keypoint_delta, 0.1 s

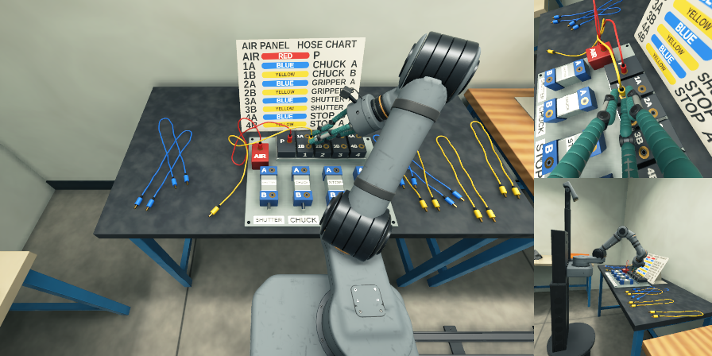R 152 597 570, -70 70 16, -20 -40 89, 16. Base. Head 0 55. Camera 689, 0 82 57, 100 0 0

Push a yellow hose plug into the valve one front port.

R499505500496493515503507486 B500500500
